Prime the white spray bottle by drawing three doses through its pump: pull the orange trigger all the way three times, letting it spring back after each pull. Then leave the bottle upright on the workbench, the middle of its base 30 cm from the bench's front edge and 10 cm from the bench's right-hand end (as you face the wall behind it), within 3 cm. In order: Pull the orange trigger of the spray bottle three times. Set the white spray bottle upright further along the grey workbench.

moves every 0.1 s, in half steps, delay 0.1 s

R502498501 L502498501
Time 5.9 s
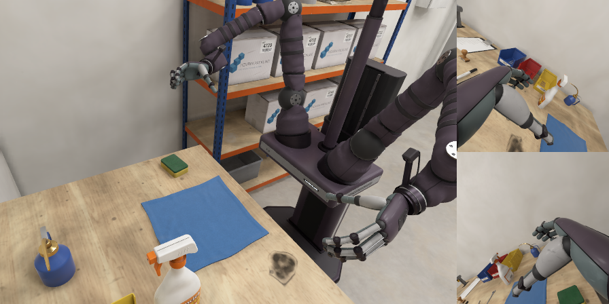C536 R484605484517523404407472477114t515476637i521609641m504609641r487610636l472611618e567553570 L565615354414544526528497596114t515524637i521391641m504391641r487390636l472389618e657554437

Lm500502500
Li498500500m500520499r500512501l500503502
Li496500500m500553482r501549491l498528508
Li495500500m502565459r502571464l501567494
Li496500500m503549444r504560438l505576460
Lr503529451l507546439
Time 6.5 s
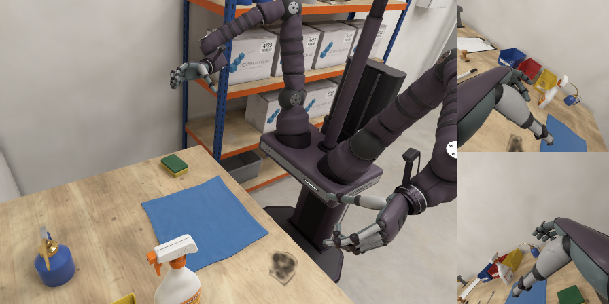C536 R484604484517523404407472477114t515476637i521609641m504609641r487610636l472611618e567553570 L565615354414544526528497596083t515525637i516391641m506463591r490467587l475468597e657554437

Lr501506472l504512453
Lm500501494r500500490l502498483
Lt500499500i500501500l501499495
L489498498497502501500t500489502i500512500
L472496488493506500500t500487502i500512500l500499497
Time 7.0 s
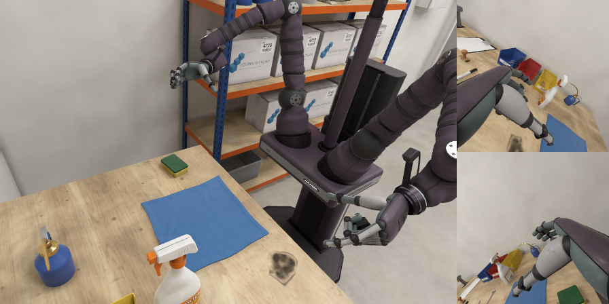C536 R484604484517523404407472477114t515476637i521609641m504609641r487610636l472611618e567553570 L564615354414544526528498596074t515520638i515398641m507465580r491468570l478469563e657554437

L445494478487512501500t500485502i500512500
L419492466480516501500i500511500
L396490458476522501500i500505500
L382488450473524501500i500505500
L372486447470526502500t500504498i500501500
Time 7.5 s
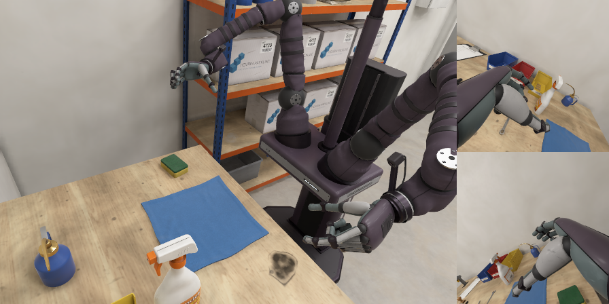C536 R484604484517523404407472477114t515476637i521609641m504609641r487610636l472611618e567553570 L548613346418548531540510591055t515507640i515410641m507465580r491468570l478468563e646556427

L368486446470526502500t500495501i500512499m500500499r500500498l500500499
L365486447467526502500t499500500i500501500m500500501r501500500l500501500
L365486447467526502500t500489501i500509500m500500499r500500498l500500499
L363486446467526502500t500500499i500495501m500500501r500500501l500500501
L364486444469526503500t500500499i500496500
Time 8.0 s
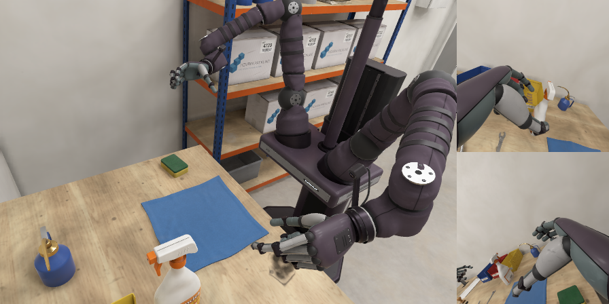C536 R484604484517523404407472477114t515476637i521609641m504609641r487610636l472611618e567553570 L524612336423554534554527580045t515501641i515418641m507465579r491468569l478468562e626566412

L369486447470526502500
L379486451472524503500
L395488459476520503500
L417490466479516503500
L443494477486510503500
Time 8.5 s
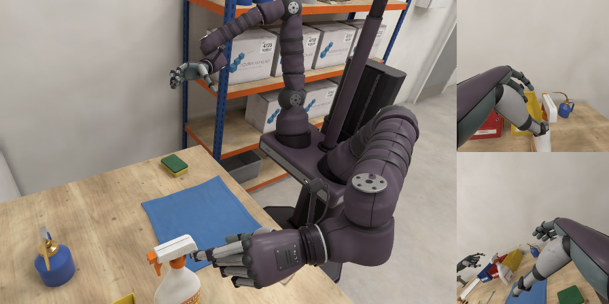C536 R484605484517523404407472477114t515476637i521609641m504609641r487610636l472611618e567553570 L502610327429560537566540564052t515505640i515411641m507465580r491468570l478468563e605586399

L469494489492506502500
hold
L497496501
hold
hold
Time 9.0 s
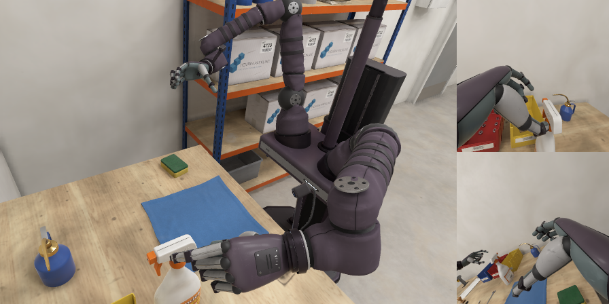C536 R484604484517523404407472477114t515476637i521609641m504609641r487610636l472611618e568553570 L498610325429561536568542560052t515505640i515411641m507465580r491468570l478468563e600593397

L501502503
L498514503
L496530507
L490552508
L484570513
L472580517
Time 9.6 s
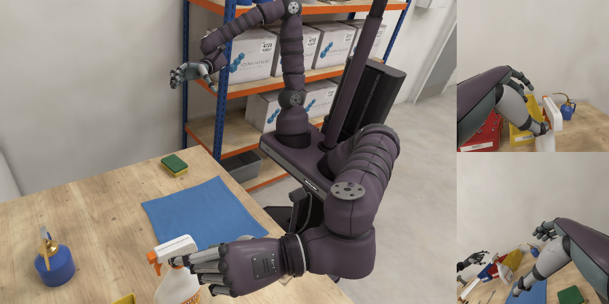C536 R484604484517523404407472477114t515476637i521609641m504609641r487610636l472611618e567553570 L496616326429561536567543560052t515505640i515411641m507465580r491468570l478468563e600593397

L460582524
L452570528
L451552530
L459532526500498500500
L468518520
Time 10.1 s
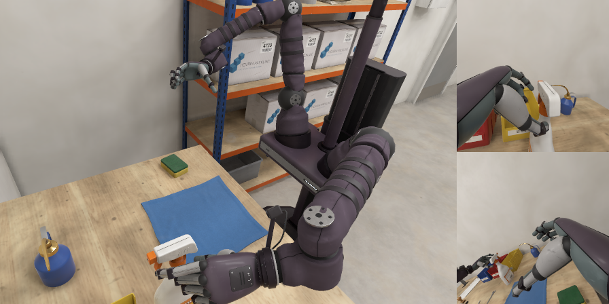C536 R484605484517523404407472477114t515476637i521609641m504609641r487610636l472611618e567553570 L489629330429561536567542560052t515505640i515411641m507465580r491468570l478468563e597596397

L482510512
L491504506
L498500503
hold
hold
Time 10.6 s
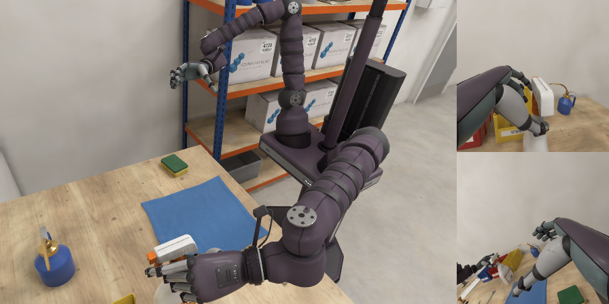C536 R484604484517523404407472477114t515476637i521609641m504609641r487610636l472611618e568553570 L485631332429561536567542561052t515505640i515411641m507465580r491468570l478468563e596597397

hold
hold
hold
L505496503
hold
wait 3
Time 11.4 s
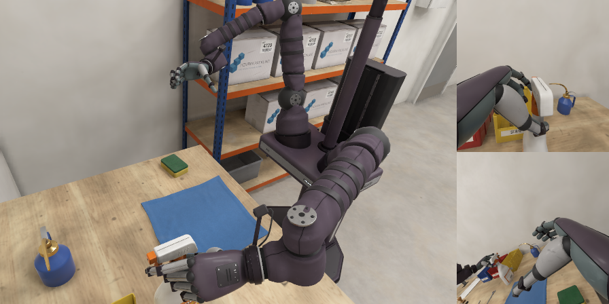C536 R484604484517523404407472477114t515476637i521609641m504609641r487610636l472611618e567553570 L485630332429561536567542561052t515505640i515411641m507465580r491468570l478468563e596596397

L503496502t500488500i500512500
L505498503
Lt500489500i500512500
L505498503t500502500i500501500
Lt500490500i501515497m500500498r500500498l500500498
Lt501475498i502529492m500500496r500500496l500500497
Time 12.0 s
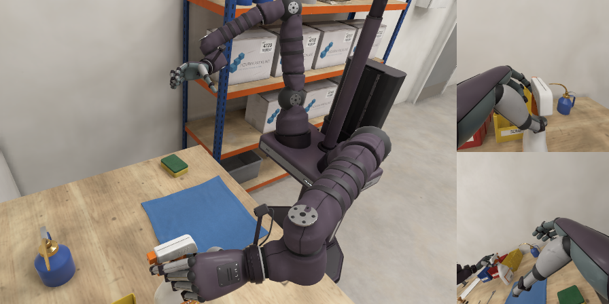C536 R484605484517523404407472477114t515476637i521609641m504609641r487610636l472611618e567553570 L486630332429561536567542561040t515497640i515420641m507465580r491468570l478468563e596595398

L504500505t502464495i503537488
Li503534489m500500496r500500496l500500497
Lt501462493i504533489m500500496r500499496l500499497
L503498502m500500496l500499497
Lt498464492i503533488m500500496r500499497l500499497
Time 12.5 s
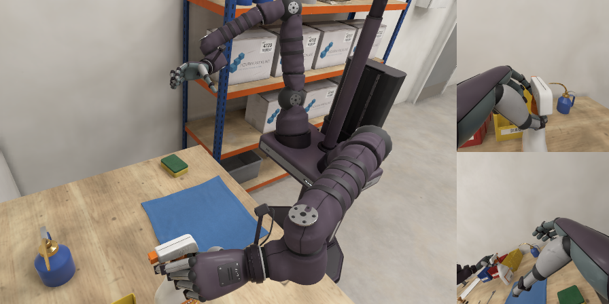C536 R484604484517523404407472477114t515476637i521609641m504609641r487610636l472611618e568553570 L486631333429561536567541561030t519491640i516427640m507465573r491467563l478468558e597595398

Lm500500496r500499497l500499497
hold
Lt498466492i504535487m500499496r500499497l500499497
hold
hold
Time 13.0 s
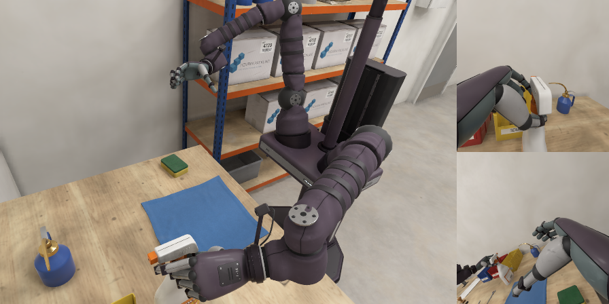C536 R484604484517523404407472477114t515476637i521609641m504609641r487610636l472611618e567553570 L486631333429561536567542561030t518490640i514427640m507464568r491466559l478466554e597595398

Lt498482498i502518496
L503496499t499500500i499500500m500501502r500500501l500500501
L501496498t500502500i500498500
L499496497t500503500i500499500
L499498497t499509499i501497499m500500503r500501503l500501503
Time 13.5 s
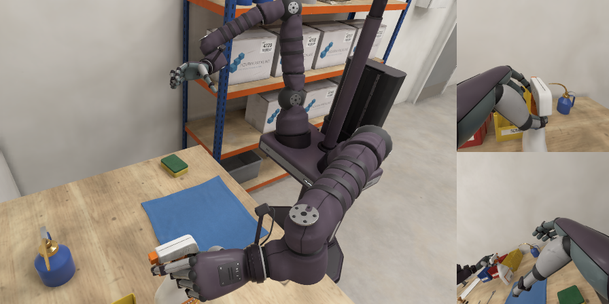C536 R484604484517523404407472477114t515476637i521609641m504609641r487610636l472611618e567553570 L486630332429561536567542561037t518494640i514419641m507465568r491466559l478466554e597595398

Lt497513499i501492499m500500507r500502506l500502505
Lt497512499i502490499m500500508r500501507l500501506
Lt498504500i501495500m500500507r500501507l500501505
Lt499498501i500500501m500500504l500501504
Lm500500503
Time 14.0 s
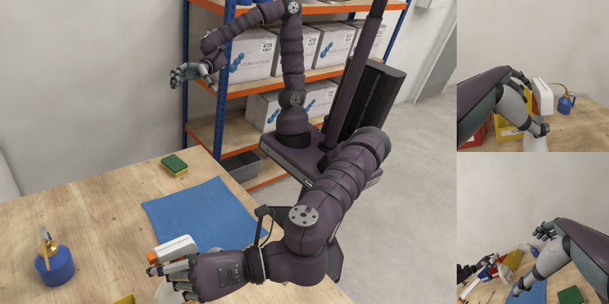C536 R484604484517523404407472477114t515476637i521609641m504609641r487610636l472611618e568553570 L486630332429561536567542561052t515505640i515411640m507465578r491468569l478469562e596596397

Lt500494500i500506500r500500502
Lt500489500i500512500r500500501
L503498502t500489500i500512500
Lt500490500i500512500
Lt500497500i500506499
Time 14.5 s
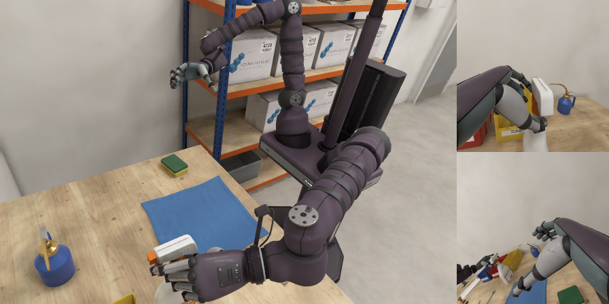C536 R484604484517523404407472477114t515476637i521609641m504609641r487610636l472611618e567553570 L486630332429561536567542561039t515496640i515420641m507465580r491468570l478469562e596596397

Lt501483499i502520495m500500497r500499497l500499498
Lt501470497i503534490m500500496r500500496l500500497
Lt501465495i503537488m500500496r500500496l500500497
Lt501463493i503535488m500500496r500499496l500499497
L501496503t501462492i504533489m500500496r500499496l500499497
Lm500500496l500499497
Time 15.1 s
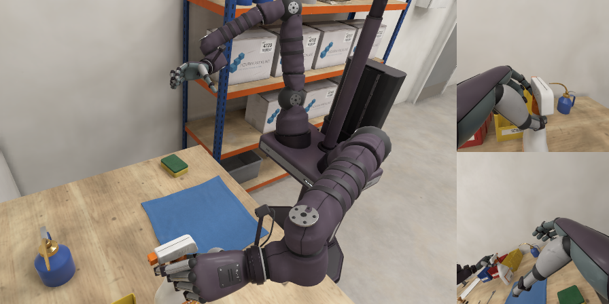C536 R484604484517523404407472477114t515476637i521609641m504609641r487610636l472611618e568553570 L486631332429561536567542561032t517493640i514427639m507465574r491467564l478468558e596596397

L502496504t500463492i504533488m500500496r500499497l500499497
hold
Lt499464492i502535487m500499496r500499497l500499497
L503496502
L503498502m500499497r500499497l499499498
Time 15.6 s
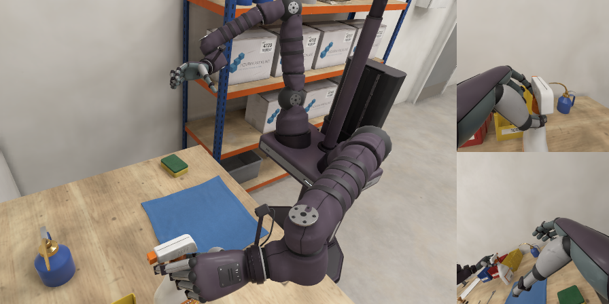C536 R484604484517523404407472477114t515476637i521609641m504609641r487610636l472611618e568553570 L486630332429561536567542561031t516491640i514427640m507464568r491465560l478466553e597595398

hold
hold
hold
L502498501t499482498i502518496
L500496500t500501500i500501500
L498496499t500502500i500498500
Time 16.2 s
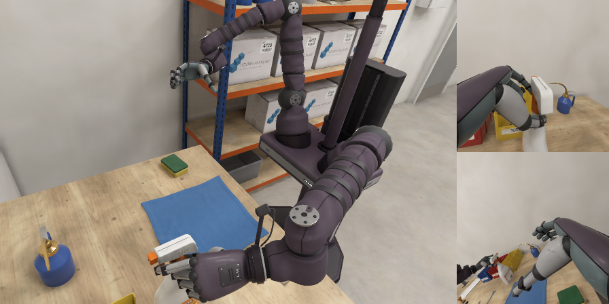C536 R484604484517523404407472477114t515476637i521609641m504609641r487610636l472611618e567553570 L486630332429561536567542561034t516493640i514423641m507463566r491464558l477465552e597595398

L498496499t500503500i500498500
Lt500508499i501496499m500501504r500501503l500501502
Lt499512499i501493499m500501507r500502506l501502505
Li502492499m500501507r500503509l501502506
Lt499503500i501496500m500500508r500502508l501501506
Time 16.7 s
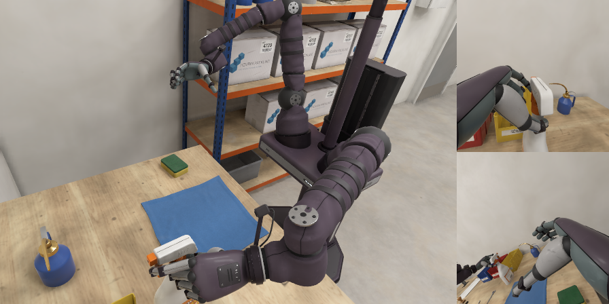C536 R484605484517523404407472477114t515476637i521609641m504609641r487610636l472611618e567553570 L486630332429561536567542561050t516504639i514414640m507465571r491466562l477467556e596596397

Lt500498500i501500500m500500507r500501506l500501505
hold
Lt500494500i500506500m500500503r500500502l500501502
Lt500488500i500513500l500500501
L503498499t500488500
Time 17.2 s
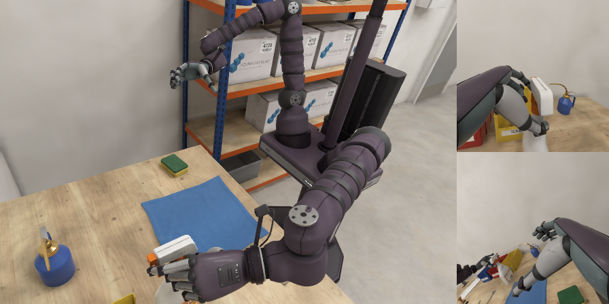C536 R484604484517523404407472477114t515476637i521609641m504609641r487610636l472611618e567553570 L486630332429561536567542561047t515502639i515415640m507465580r491468570l478469562e596596397

Lt500490500i500503500
Lt500498500i500506499m500500499
Lt500484500i501521496m500500496r500499497l500499497
Lt501471497i503535491r500500496l500500497
Lt501465495i503537489m500500496r500500496l500500497
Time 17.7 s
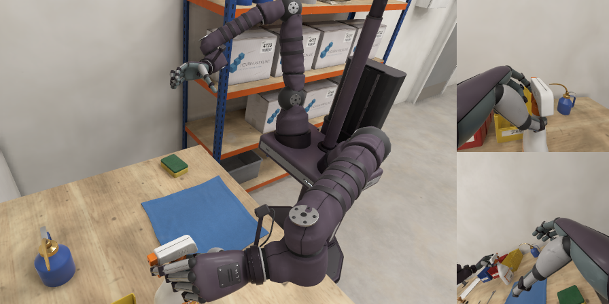C536 R484604484517523404407472477114t515476637i521609641m504609641r487610636l472611618e567553570 L486630332429561536567542561035t516494640i515424640m507465577r491467568l478468560e596596397

Lt501463493i503536488m500500496r500499496l500499497
L502496504t500462492m500500496r500499496l500499497
Lm500500496l500499497
L502498504i504533488m500500496r500499497l500499497
hold
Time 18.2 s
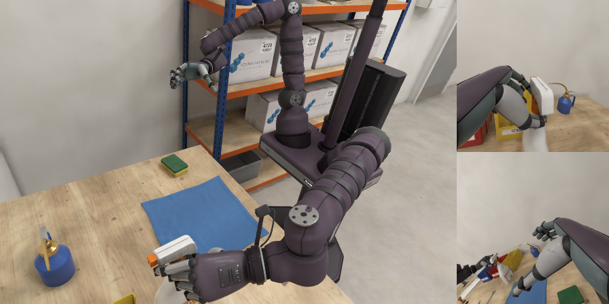C536 R484604484517523404407472477114t515476637i521609641m504609641r487610636l472611618e567553570 L486630332429561536567542561031t517491640i514427640m507465571r491466562l478467556e596596397

L503498502t499464492i504534488m500499496r500499497l500499497
L503498502
Lm500499497r500499497l499499498
L503500502
hold
